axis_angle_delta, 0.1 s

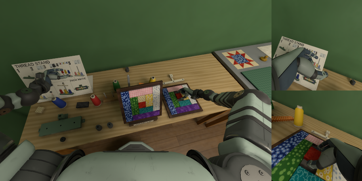R 522 -341 31, -9 48 -87, 98 18 0, 26, tips 13 13 105, 12 66 105, 5 38 53, -8 36 47. L 499 386 322, 67 -57 -47, -65 -76 1, 33, tips 13 -8 105, 13 -71 105, 6 -36 62, -8 -34 55. Base. Head 0 58. Camera 123 0 750, 53 0 -85, 0 -100 0

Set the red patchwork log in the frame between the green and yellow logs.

right position: 0.0 -0.1 -0.8; rotation: 0.98 0.22 0.00 3.7; gripper: 2.6; thumb: 0.2 0.0 0.0; index: 0.1 0.0 0.0; middle: 0.0 0.0 0.1; ring: 0.0 -0.1 0.1
left position: 0.0 0.0 0.0; gripper: 3.4; thumb: 0.0 0.0 0.0; index: 0.0 0.0 0.0; middle: 0.0 0.0 -0.1; ring: 0.0 0.0 0.0
base: 0.0 0.0 0.0
head: -0.1 -0.1
